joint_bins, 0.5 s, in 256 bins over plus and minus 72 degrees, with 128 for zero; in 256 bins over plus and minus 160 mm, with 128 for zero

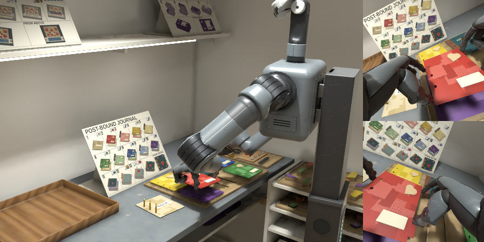R joints 7 55 -66 122 -14 -65 111, 410 -133 64, 9 25 -96, 93 -38 -1, 46, tips 18 4 123, 27 88 125, 6 44 75, -13 40 67. L joints 34 52 -85 117 -1 -51 99, 429 31 70, -5 -24 -97, -99 15 1, 46, tips 15 -4 123, 27 -89 125, 6 -44 73, -13 -40 65. Torso joints 777. Base. Camera -268 1542 806, 42 -87 -27, -90 -44 3

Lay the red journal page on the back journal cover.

145 93 122 106 131 111 126 119 126 128 128 128 128 128 128 128 128 128 128 128 131 153 131 123 140 159 120 121 128 128 128 128 128 128 128 128 128 128 128 128 129 128 128 128
